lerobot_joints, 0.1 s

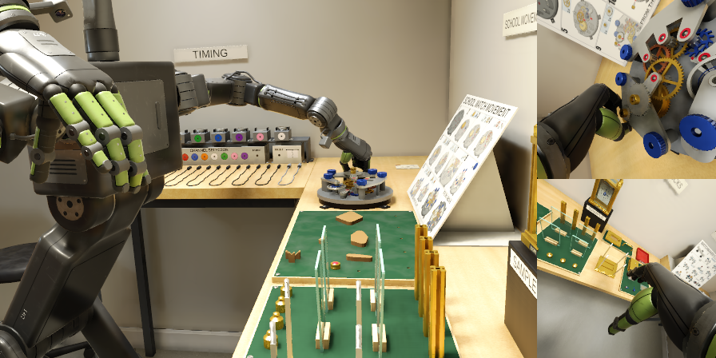R joints -19 79 61 115 87 -97 16, 348 -457 255, 0 0 -100, 100 0 0, 96, tips 15 -12 123, 21 106 124, 4 106 125, -13 107 122, -28 104 102. L joints 101 91 -114 107 47 -63 32, 399 562 32, -19 41 -89, -97 -20 11, 7, tips 11 -33 123, 15 -63 125, 7 -46 62, -10 -43 56, -22 -42 51. Torso joints 429. Base. Camera 684 -834 344, -36 91 -21, 93 36 -5
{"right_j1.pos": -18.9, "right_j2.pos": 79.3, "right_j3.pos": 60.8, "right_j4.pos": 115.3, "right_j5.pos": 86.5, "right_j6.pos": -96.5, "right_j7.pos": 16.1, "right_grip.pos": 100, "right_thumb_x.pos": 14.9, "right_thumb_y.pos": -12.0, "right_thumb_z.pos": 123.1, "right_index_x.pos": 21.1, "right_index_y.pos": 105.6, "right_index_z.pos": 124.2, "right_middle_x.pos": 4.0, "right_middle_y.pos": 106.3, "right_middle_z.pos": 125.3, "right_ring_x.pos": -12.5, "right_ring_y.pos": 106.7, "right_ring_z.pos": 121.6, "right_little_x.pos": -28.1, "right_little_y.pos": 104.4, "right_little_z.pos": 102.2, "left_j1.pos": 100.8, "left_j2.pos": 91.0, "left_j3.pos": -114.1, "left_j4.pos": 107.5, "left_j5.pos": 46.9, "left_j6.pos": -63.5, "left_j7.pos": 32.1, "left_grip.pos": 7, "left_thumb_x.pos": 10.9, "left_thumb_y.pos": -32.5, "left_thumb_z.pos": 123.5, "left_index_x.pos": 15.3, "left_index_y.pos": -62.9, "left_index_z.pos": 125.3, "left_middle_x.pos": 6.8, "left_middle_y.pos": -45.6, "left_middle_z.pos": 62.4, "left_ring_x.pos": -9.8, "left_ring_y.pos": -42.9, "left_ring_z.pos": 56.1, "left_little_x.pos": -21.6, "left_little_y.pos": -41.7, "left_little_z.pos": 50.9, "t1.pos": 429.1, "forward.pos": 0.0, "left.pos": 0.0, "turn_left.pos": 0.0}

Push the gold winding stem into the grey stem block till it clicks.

{"right_j1.pos": -18.9, "right_j2.pos": 79.4, "right_j3.pos": 60.7, "right_j4.pos": 115.4, "right_j5.pos": 86.5, "right_j6.pos": -96.5, "right_j7.pos": 16.2, "right_grip.pos": 100, "right_thumb_x.pos": 14.9, "right_thumb_y.pos": -12.0, "right_thumb_z.pos": 123.1, "right_index_x.pos": 21.1, "right_index_y.pos": 105.6, "right_index_z.pos": 124.2, "right_middle_x.pos": 3.9, "right_middle_y.pos": 106.3, "right_middle_z.pos": 125.3, "right_ring_x.pos": -12.6, "right_ring_y.pos": 106.7, "right_ring_z.pos": 121.6, "right_little_x.pos": -28.2, "right_little_y.pos": 104.3, "right_little_z.pos": 102.2, "left_j1.pos": 100.9, "left_j2.pos": 90.7, "left_j3.pos": -113.8, "left_j4.pos": 107.4, "left_j5.pos": 47.4, "left_j6.pos": -63.3, "left_j7.pos": 31.7, "left_grip.pos": 0, "left_thumb_x.pos": 20.5, "left_thumb_y.pos": -74.7, "left_thumb_z.pos": 99.7, "left_index_x.pos": 25.3, "left_index_y.pos": -18.8, "left_index_z.pos": 97.9, "left_middle_x.pos": 6.8, "left_middle_y.pos": -45.6, "left_middle_z.pos": 62.4, "left_ring_x.pos": -10.2, "left_ring_y.pos": -43.5, "left_ring_z.pos": 55.6, "left_little_x.pos": -21.2, "left_little_y.pos": -41.7, "left_little_z.pos": 51.0, "t1.pos": 429.1, "forward.pos": 0.0, "left.pos": 0.1, "turn_left.pos": 0.0}
